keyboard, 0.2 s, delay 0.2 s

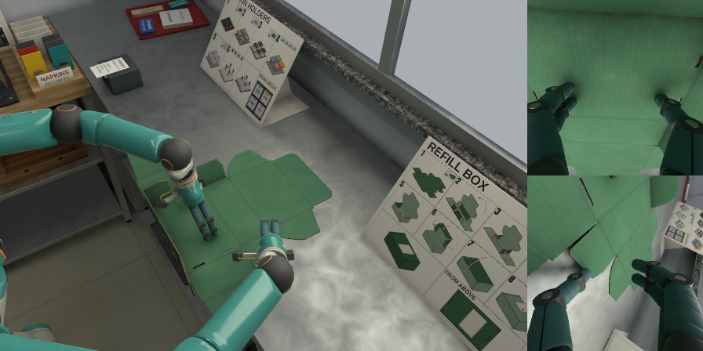R 11 894 650, -3 62 78, -4 -78 62, 58, tips 0 -44 147, 12 31 146, -12 31 146. L -171 929 752, 11 99 5, -52 1 86, 112, tips 0 66 145, 12 -64 146, -12 -64 147. Base. Camera 948, 0 72 70, 100 0 0

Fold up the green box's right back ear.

R> a9 r10 w16 k3 x10 thumb 0 5 -1 L> x15
